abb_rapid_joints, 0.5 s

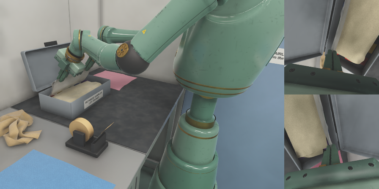R joints 40 0 -49 64 25 -82 -15, 576 -39 143, 56 -4 -83, 82 -6 56, 2. L joints 36 13 -41 72 34 -75 -36, 591 137 142, 57 -4 -82, -82 6 -57, 2. Torso joints 530. Base. Camera 57 779 455, 24 -88 -42, -95 -30 9
T_ROB_R: MoveAbsJ [40.1,-0.5,-49.0,63.9,25.3,-81.8,-15.1], vmax, fine, tool0;
T_ROB_R: g_MoveTo 1.9;
T_ROB_L: MoveAbsJ [36.4,12.7,-41.4,72.3,34.0,-74.7,-36.2], vmax, fine, tool0;
T_ROB_L: g_MoveTo 1.9;
Set_torso [530.3];
Set_base [0.0,0.0,0.0];

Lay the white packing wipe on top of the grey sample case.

T_ROB_R: MoveAbsJ [36.1,0.3,-49.8,66.8,24.2,-82.8,-13.3], vmax, fine, tool0;
T_ROB_R: g_MoveTo 0.0;
T_ROB_L: MoveAbsJ [32.1,14.2,-42.0,75.8,33.0,-75.0,-34.5], vmax, fine, tool0;
T_ROB_L: g_MoveTo 0.0;
